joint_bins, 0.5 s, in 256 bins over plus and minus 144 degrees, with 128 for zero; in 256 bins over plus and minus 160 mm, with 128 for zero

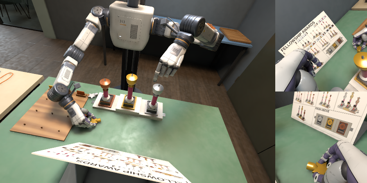R joints 57 15 -42 45 89 -60 -9, 697 -56 793, -30 60 -75, 90 44 0, 10, tips 16 30 124, 15 65 125, 6 44 71, -10 40 62, -21 39 57. L joints 99 56 -75 97 90 -72 25, 590 221 1083, -2 -15 -99, -93 36 -4, 44, tips 15 -6 124, 15 -88 126, 6 -44 74, -10 -40 66, -21 -39 59. Torso joints 614. Base. Camera 1067 155 1417, -72 -2 -69, -14 98 12

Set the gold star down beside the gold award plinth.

133 132 122 140 122 127 140 0 128 124 129 128 132 129 128 128 125 128 129 126 128 129 126 128 138 129 130 127 126 136 118 128 128 128 128 128 128 128 128 128 128 128 128 128 128 128 128 128 128 128
